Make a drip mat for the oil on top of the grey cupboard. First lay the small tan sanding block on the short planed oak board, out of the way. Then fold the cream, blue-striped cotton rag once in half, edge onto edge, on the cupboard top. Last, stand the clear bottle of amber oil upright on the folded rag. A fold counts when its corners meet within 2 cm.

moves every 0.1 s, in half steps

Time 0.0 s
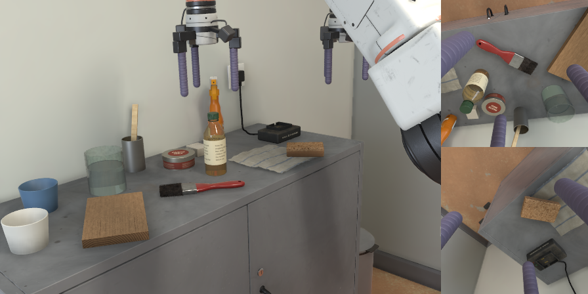C516 R579550572500600500436500424116e597452480 L489542507500600500436500424116e528461418

R500498496 L500498496
hold
R501500494
R499506492498498498500
R497510490496496496500
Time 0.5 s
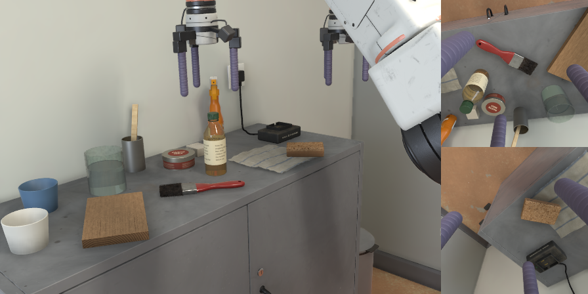C516 R578551571501600499436500423116e597452481 L489542507500600500436500423116e528462418

R498516486495494495500e500506518
R498520482493492495500e503504523
R498524480491490495500e499508524
R497528475489488493500e497510526
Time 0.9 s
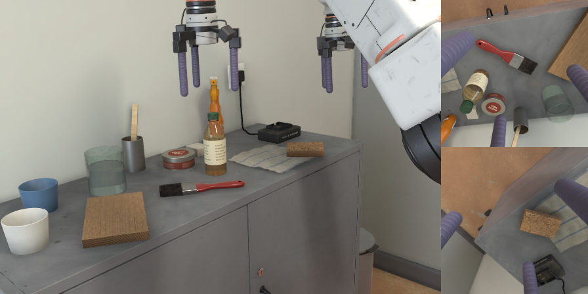C516 R578557567506600492442497419116e597453484 L489542507500600500436500423116e528462418

R497532471489488491500e499512530
R496534469487486490500e498512532
R496536467485484490500e498514534
R496538465485482490500e498516536
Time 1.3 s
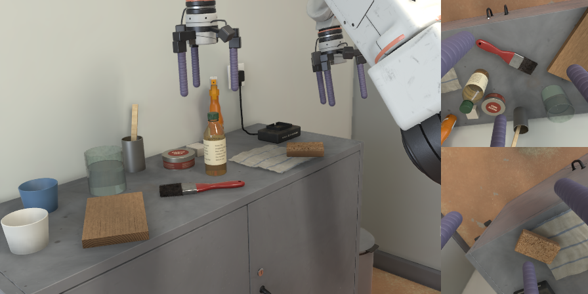C516 R577565561515597483451492413116e598454489 L488542507500600500436500423116e528462418

R496538463485480490500e500516538
R494536463485480488500e499518540
R494536461483478488500e499520542
R494538461483476490500e501524542
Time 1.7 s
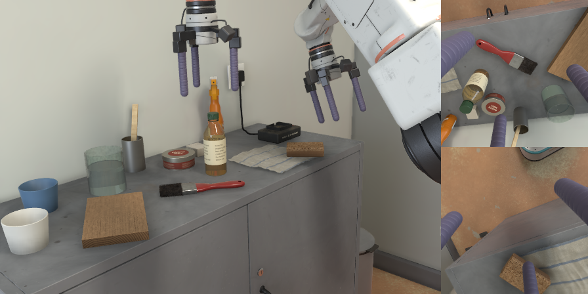C516 R576574553527593475465485407116e598457497 L488542507500600500436500423116e528461418

R494536461485474490500e503524543
R496534463485474490500e503524545
R494530465485474492500e503526547
R492528465485472492500e503530547
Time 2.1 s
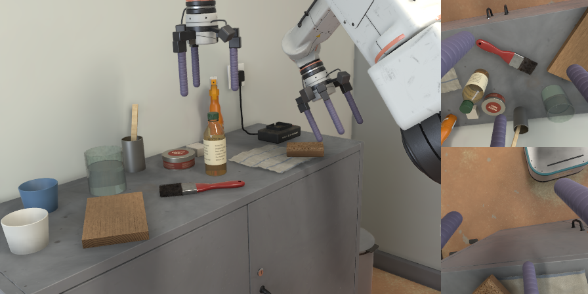C516 R574581546539588471483476404116e600462505 L489542507500600500436500423116e529461418

R488526468487470494500e505530545
R487524472489470495500e507532547
R485520476490470497500e509534547
R482518482490470499500e509534545
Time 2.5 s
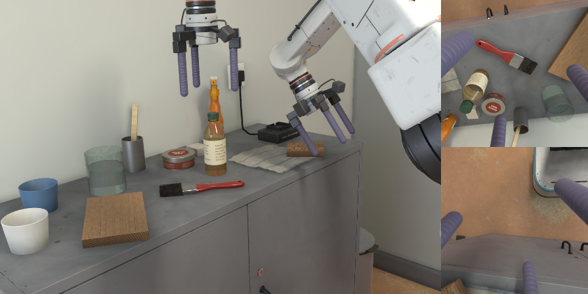C516 R571587541548584474505468406116e602467515 L488542507500600500436500423116e529461418

R480514486492470501500e509536543
R477512489494470503500e513536544
R475508493498472504500e513538542
R470504499499472506500e513538540
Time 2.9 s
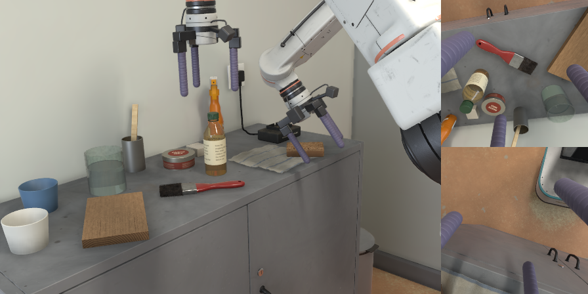C516 R565590539552584482526464410116e605474524 L489542507500600500436500423116e529461418

R467502504499474508500e515540540
R467502508501476510500e517542540
R465502508498476514500e521544541
R465506508494476517500e525548541
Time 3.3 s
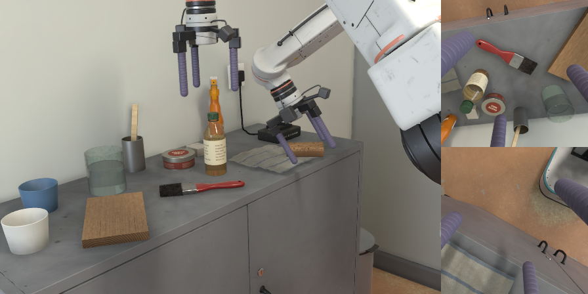C516 R557590542547588490546466418116e611482532 L488542507500600500436500423116e529461418

R467510506490478521500e529552542
R469510508489480523500e533554542
R472506513489482523500e536552538
R476504519491484523500e536552534
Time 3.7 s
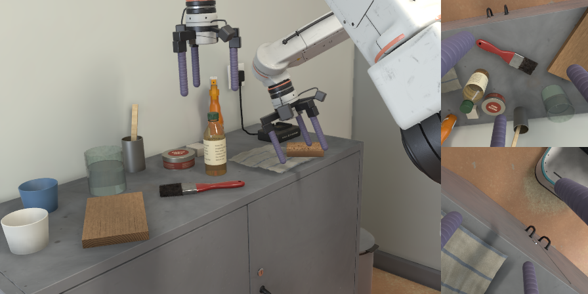C516 R551592544535593489561468428116e619493541 L489542507500600500436500423116e529461418

R479500524493486523500e539552531
R482496530497488522500e539550527
R486492537499488522500e538546522
R491490539500490520500e540542519
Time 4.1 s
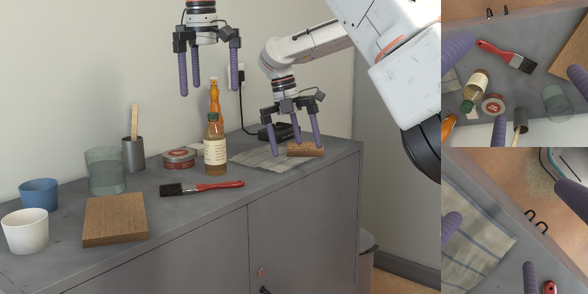C516 R547592553518598489574479436116e629503547 L489542507500600500436500423116e529461418

R497490544502494520500e540542517
R501488546504494519500e539542515
R504486549504494517500e539536511
R510486550504496515500e537534508
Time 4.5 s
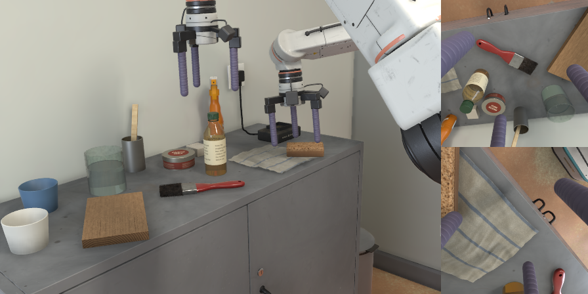C516 R547590564506599491579490440116e639511550 L489542507500600500436500423116e528461418

R514486550506498515500e538532506
R516486550507500513500e536528504
R518484550507500511500e528526503
R523484549509500509500e528520501
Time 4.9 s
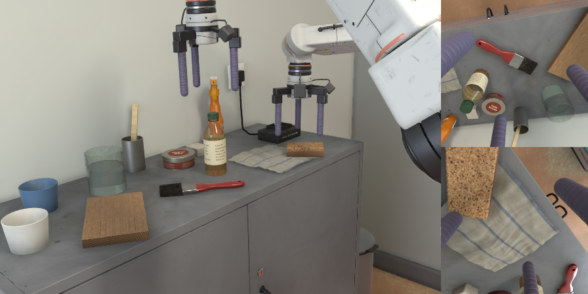C516 R551587574497600495580499440116e647517551 L489542507500600500436500423116e528461418

R525486545509502509500e532522500
R523484541507502509500e528520499
R524488537507502507500e518516500
R522488535507500505500e518510498
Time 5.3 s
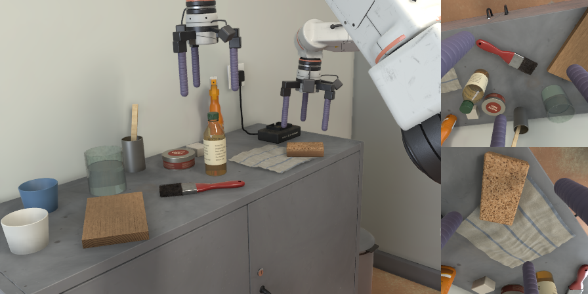C516 R556585585490600501579508439116e655521551 L489542507500600500436500423116e528462418

R521488531505500505500e514514500
R519488524506502503500
R518490520506502503500
R514490516504502502500
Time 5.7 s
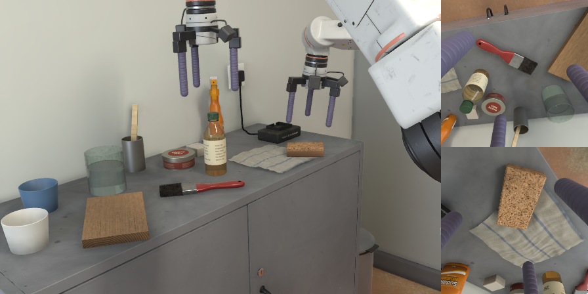C516 R561583591488599505578513439116e659522550 L489542507500600500436500423116e528461418

R511492511
R507496505502500500500
R502496500
R500496498
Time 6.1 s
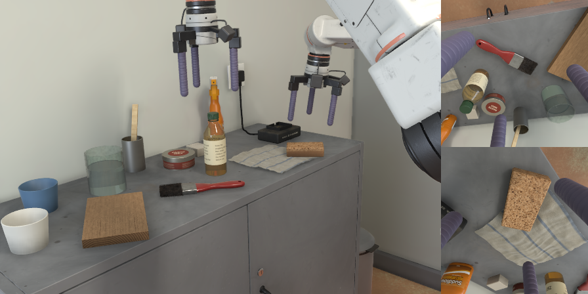C516 R562582593488599506578513439116e660522550 L489542507500600500436500423116e528461418

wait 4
R501496494
R501494494
hold
R500496496
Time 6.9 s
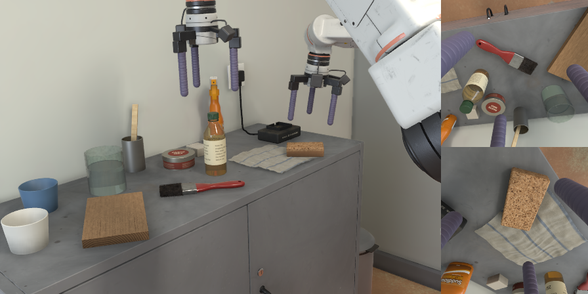C516 R562582592488599506578513439116e660522550 L489542507500600500436500423116e528461418

hold
hold
R500500496500494500500e492512503 L494498479500498500500
R498502498500486500500 L487498460500496500500
R498506498500478498500 L477498437502494500500
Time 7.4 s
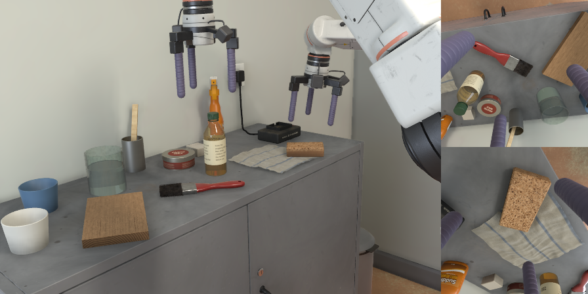C516 R561583593487599505582513444116e660524550 L487542502500600500437500422116e528459415

R496506498500472498500 L473498420502492500500
R496510498500468496500 L466498408500492500500
R496510498498464496500 L465498401498492500500
R496510498498462498500 L463498401498490500500
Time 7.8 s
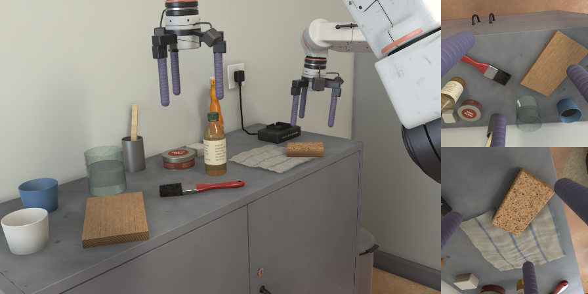C516 R560585593489599501594510467116e657524551 L479542482500600500442500418116e527452401

R496510500498464498500 L463498401500490500500
R498510500500464498500 L465498401500490500500
R498510498500464498500 L465498399498490500500e487492438
R496510500498464496500 L463498401498490500500e487494440
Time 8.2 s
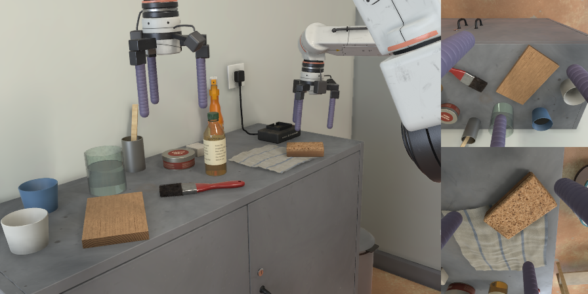C516 R560588593492600497600508495116e655526551 L471542461500600500449500414116e526448386

R496512500498464496500 L463498401500490500500
R496514500500464498500 L463498401500490500500
R498516500500464498500e477516503 L465498401498490500500
R498520500500466498500e475516503 L465498401498490500500
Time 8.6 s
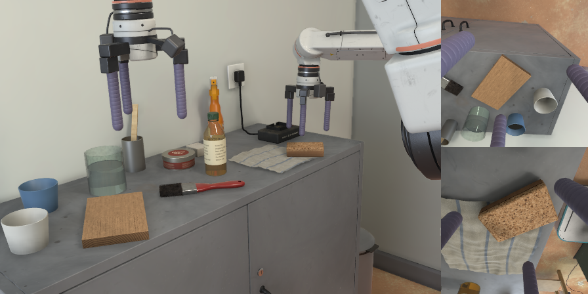C516 R559592594495600494597506522116e650528552 L463542440500600501456501410116e526446372

R498528500498470498500e475516503 L463498401498490500500
R498538498500478498500e479518504 L463498401498492500500
R498546498500488498500e486522500 L465500405500492500500e499502460
R502538498 L475502425500492500500e523488513
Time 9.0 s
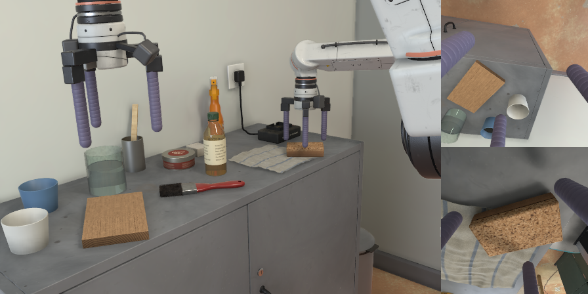C516 R559601594498600493593504536116e647532552 L456543419501600501462501408116e527446359

R502522498 L482498448e535480548
R502516500 L486494462498496502500e527488545
R502514500502500500479 L488496464498496502500e515494530
R500506498 L486498462500496500500e508498521
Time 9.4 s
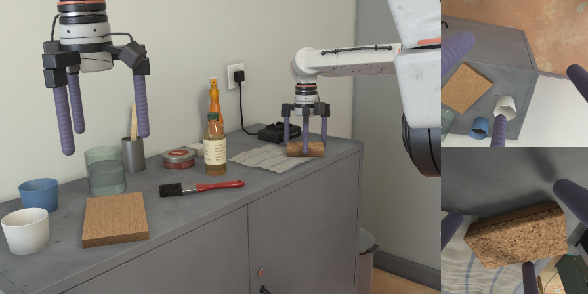C516 R559605594498600493593504536104e647533552 L453542411500600500465500407116e533443366

L488500466500496500500e500500514
L494500479e497500510
hold
hold
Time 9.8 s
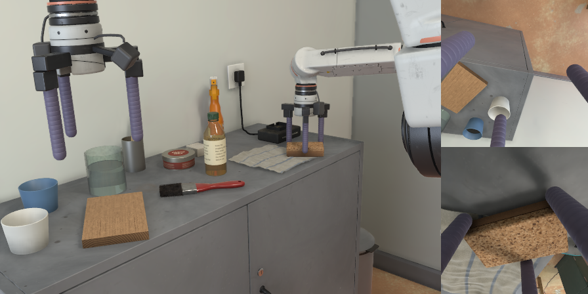C516 R559605594498600494593504536095e647533552 L451542407500600500466500406116e534442367

R502498498500500500477
L500498496
hold
hold
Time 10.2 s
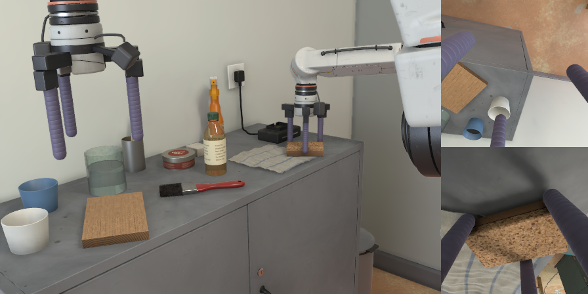C516 R559605594498600494593504536088e647533552 L451542407500600500466500406116e534442367

hold
R500498498
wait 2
R500494496
R500484498
R500470498
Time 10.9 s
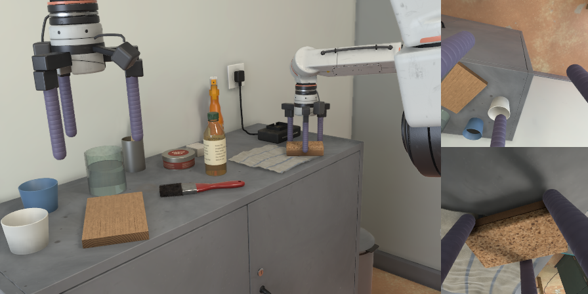C516 R559604594498600494593504536088e647533552 L451542407500600500466500406116e534442367

R500458498
R500452496
R502460496
R502472498
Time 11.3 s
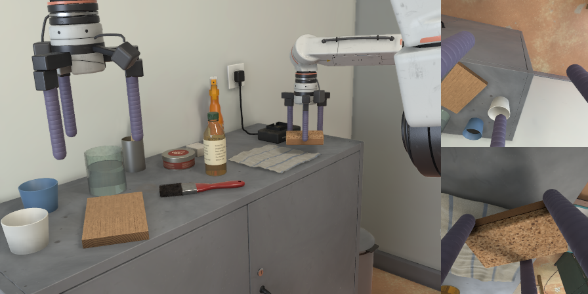C516 R559595594498600494593504536088e648529552 L451542407500600500466500406116e534442367

R500486498
hold
R500498498
hold
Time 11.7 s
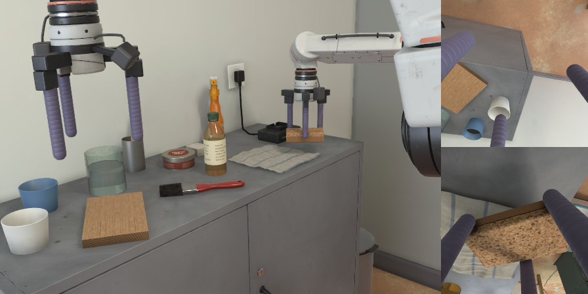C516 R559594594498600494593504536088e648529552 L451542407500600500466500406116e534442367

hold
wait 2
L503498494e499502512
hold
hold
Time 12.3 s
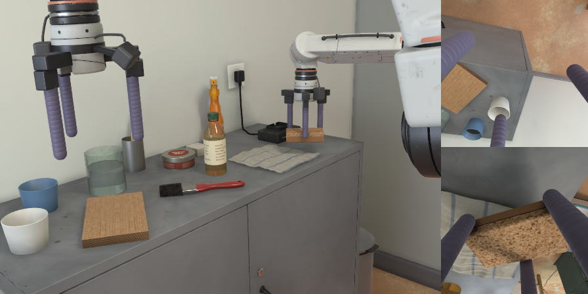C516 R559594594498600494593504536088e647529552 L451542407500600500466500406116e535442368

hold
R499496494
R492494481500504500500
R482494464500508500500
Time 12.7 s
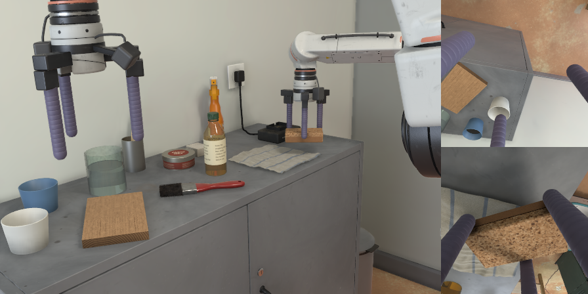C516 R557594592498600494594504534088e648529552 L451542407500600500466500406116e535442368

R470490444500512500500e490502501
R460488427500516502500
R454488414500520500500
R450488408498522500500
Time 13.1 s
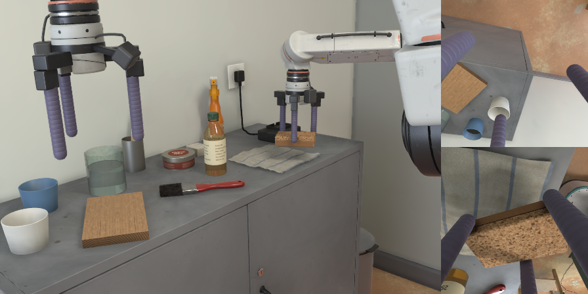C516 R548592575497600495598504521088e646527552 L451542407500600500466500406116e535442368

R448484407498522500500e466488500
R448486407498522500500e462492500
R448488407500522500500e456490499
R450488410500522500500e456484497
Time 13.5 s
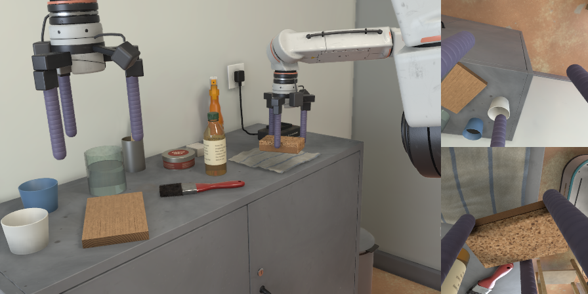C516 R537590555496600495600504504088e639524552 L451542407500600500466500406116e535442368

R448488411500522502500e448486496
R444488411498522502500e442486493
R439490414498522502500e435486490
R437492418500522500500e429484486
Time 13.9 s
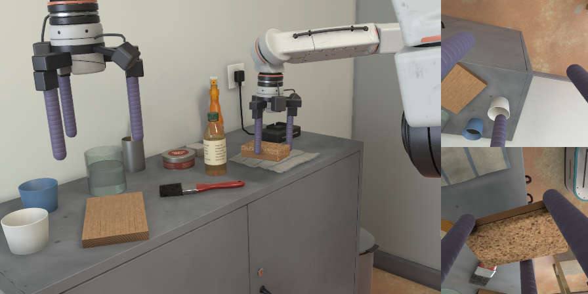C516 R526588539495600495599505489088e627521551 L451542407500600500466500406116e535442368

R433490422500522502500e422482481
R430492423500522502500e420486477
R428494427500522502500e419490472
R424496429500522502500e419494468
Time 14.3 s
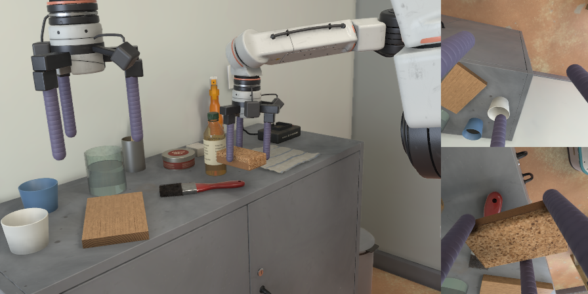C516 R508587520494600496595505470088e610517545 L451542407500600500466500406116e535442368

R421498434500522504500
R419498438500522504500
R416498440500520504500e415500450
R416498442500520504500e414504444
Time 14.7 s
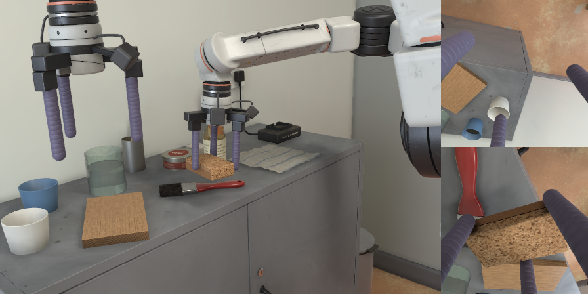C516 R489587506492600497589506455088e591515536 L451542407500600500466500406116e535442368

R416500442500522504500e417506438
R416498444500522504500e421506432
R416500444500522504500e422508425
R416500444500522504500e423514417
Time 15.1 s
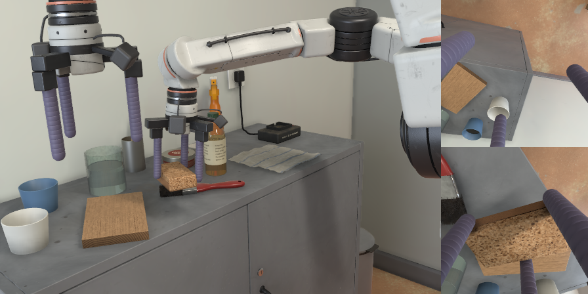C516 R470587493491600498580506440088e574515520 L451542407500600500466500406116e535442368

R420500444500520504500e428518411
R425498449502520504500e438520408
R438500461502516504500
R453506470500512504500
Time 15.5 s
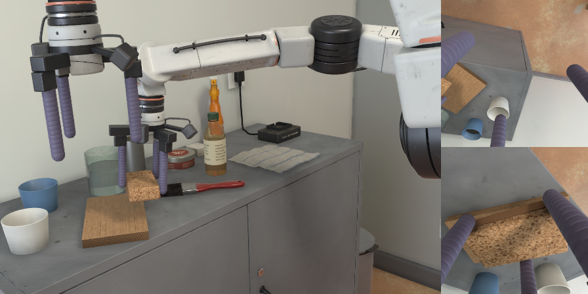C516 R454588482489599499571507430088e560519501 L451542406500600500466500406116e535442368

R464514478500510504500
R474522483502508502500
R483534488502504502500
R491540493500502502500 L502498500
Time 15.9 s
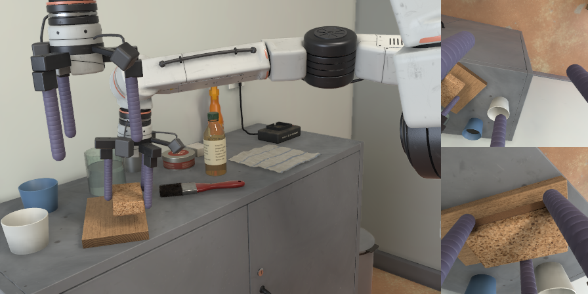C516 R449593479489599500568508427088e554524489 L451542407500600500466500406116e535442368

R496536498
R502530500500502502528
R506516501
hold
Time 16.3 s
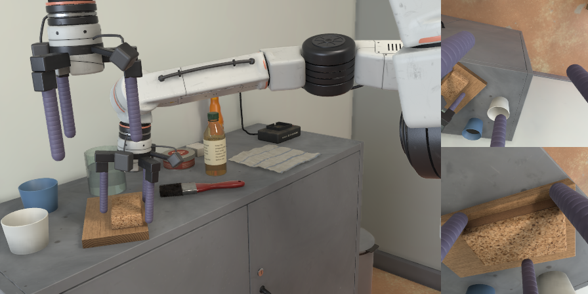C516 R448600478488599500567508426115e554527488 L451542407500600500466500406116e535442368

hold
hold
hold
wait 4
R508498503
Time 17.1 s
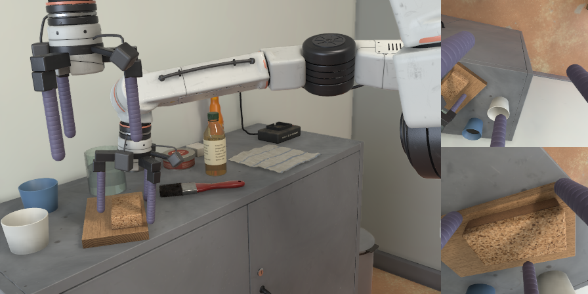C516 R448600478488599500567508426116e554527488 L451542407500600500466500406116e535442368

R510498503
hold
hold
hold
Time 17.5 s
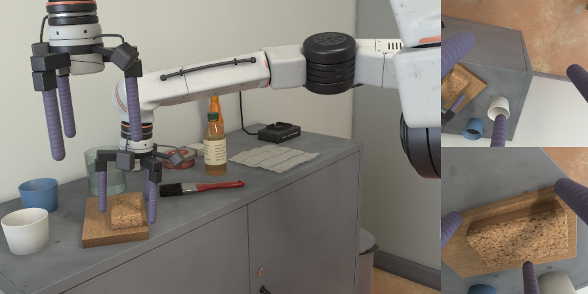C516 R448600479488599500567508426116e554527489 L451542407500600500466500406116e535442368

R504480498
R506460501
R511436505e500480504
R521424510500502498494
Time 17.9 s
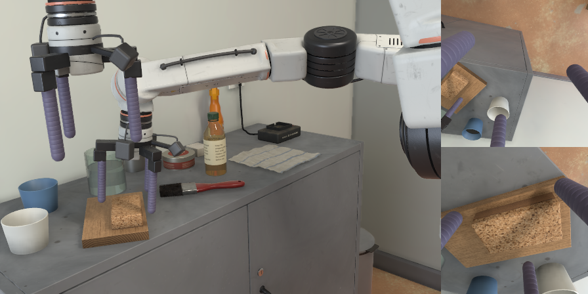C516 R449595479488599500567508426116e555523491 L451542407500600500466500406116e535442368

R538444522500506498500
R555470533500510498500
R568486542498512496491e544476576 L507500507
R579492549498514496500e549480580 L516504520502504500500e498498516
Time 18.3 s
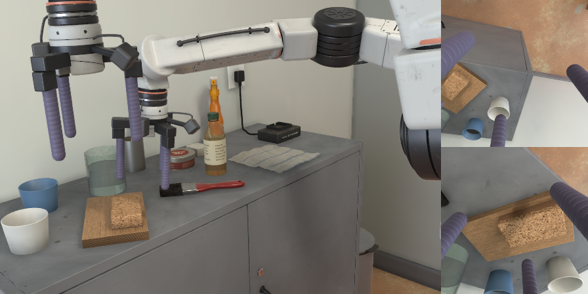C516 R459584486489599501562507422105e563514505 L451542407500600500466500406116e535442368

R586498554499516494495e557480579 L526508537506508503494e507496525
R590500557497516494500e562482574 L538514557510512503500e518496534
R592500557497518494495e565484568 L548518572512516503489e521498541
R592502557499518494500e565484562 L555524583512518503500e521498543
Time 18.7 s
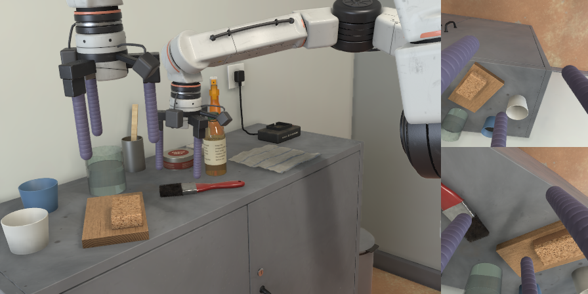C516 R478584498492600501551505414095e577509523 L458546419499600507458505410105e540441375

R590502557499516494495e566486554 L556524587514518504494e518498536
R590502557499516494500e569488550 L556524587516518504500e513500528
R590502557499516494494e569492546 L556524587516518504495e504502517
R588502559499514494500e572494543 L556524589516518504500
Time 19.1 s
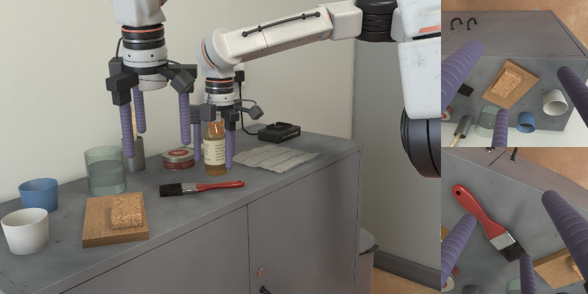C516 R497585510496600501541503409084e594505535 L470552438497599517445513417094e545441381

R585502562499514494495e572498539 L556522589516518504495
R583502564498512496500e572502537 L556522589516520504500
R583504566498510496496e573504533 L558524587516520504495
R581506568500508496500e571506528 L556524587516518504500
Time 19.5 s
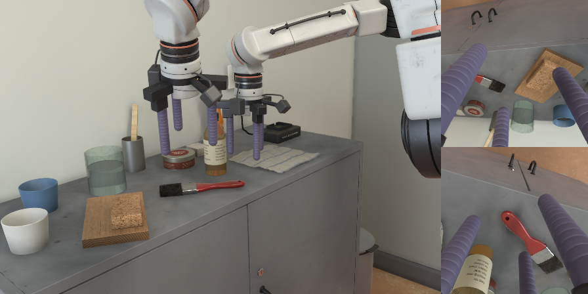C516 R515585525498600500532501405075e611505543 L482558458497596527433519428084e543441384

R579506568500506496496e572510524 L556522589516518504495
R575504569500504498500e570512520 L556524587516520504500
R572504571500504498495e568516518 L556524587516520504495
R570504573e565520516 L556522587516520502500
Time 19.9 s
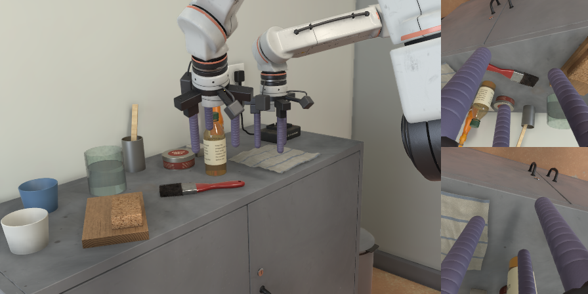C516 R531587540499600500529500404066e629507548 L494563478499593537423523440074e539444389

R570508575500500498496 L556522587516518502491
R568508574 L554522587516518504500
R566504572500500498495e558520505 L554522587516518504493
R568504572e556520502 L557524585514516504500
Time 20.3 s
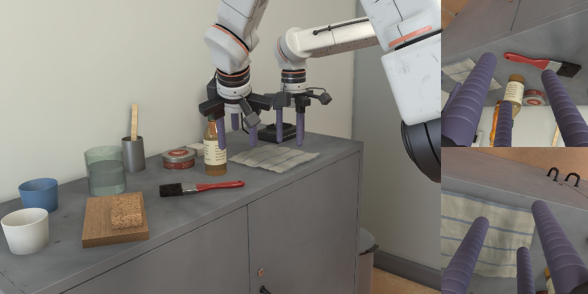C516 R546589557500600500529500404057e644511550 L506569498503588547415527454058e533448398

R566506572500500500497e548520502 L555524585514514502500
R561504565e544516499 L554524587512514501500
R549504550e528514499 L546522574510510501500
R525500527e510508499 L526512539e483524528
